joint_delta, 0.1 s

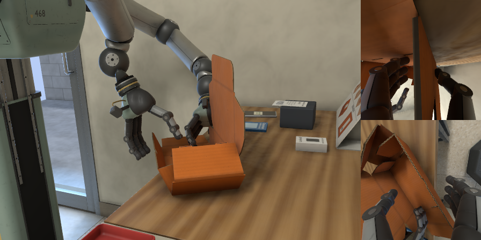R joints 89 5 -116 120 -83 -39 33, 429 -27 843, 48 -3 -88, -88 4 -48, 103, tips 0 -61 145, 23 60 146, 0 60 147, -23 59 147. L joints 46 55 -81 96 -23 16 -55, 517 108 800, 23 -81 -54, 97 18 14, 56, tips 0 38 145, 23 -32 147, 0 -36 146, -23 -36 146. Torso joints 738. Base. Camera 793 -760 1135, -36 89 -28, 93 37 -5

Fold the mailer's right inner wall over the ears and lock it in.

R524455481465526541526501t500499500i500501500m500500500r500500500 L494493488489498496479485t500489498i500488502m500500500r500500500 T502 B500500500
